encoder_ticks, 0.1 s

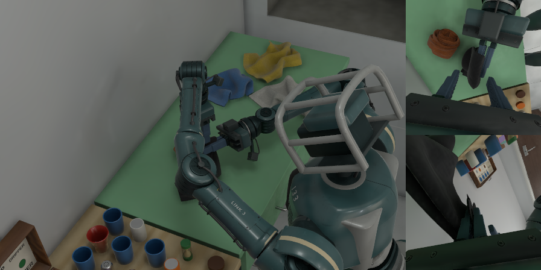R joints 56 68 -67 128 161 -1 111, 450 -91 922, 53 85 0, -81 50 31, 4. L joints 113 -10 -87 53 109 -103 -56, 465 -101 975, 0 0 -100, -85 53 0, 56. Torso joints 219. Base. Camera -222 990 2174, 39 -62 -68, -88 -46 -8
2682,2827,1284,3510,3880,2040,3317,4,3333,1936,1057,2652,3290,882,1409,56,219,0,0,2048

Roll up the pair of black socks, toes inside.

2682,2827,1284,3510,3880,2040,3317,0,3333,1936,1056,2653,3289,882,1409,58,219,0,0,2048
